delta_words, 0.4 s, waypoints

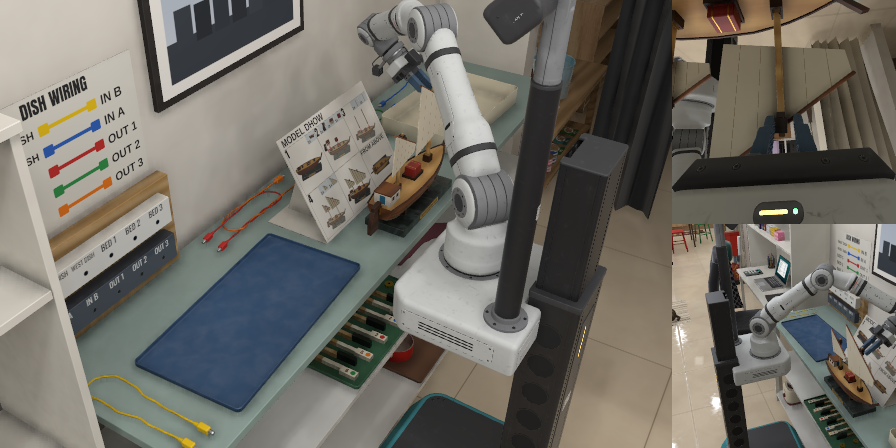R 252 912 1875, 68 60 -43, 53 0 85, 25. Base. Camera 1224, 0 58 81, 100 0 0

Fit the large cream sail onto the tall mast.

R left 11 up 15 away 6 tipaway 0
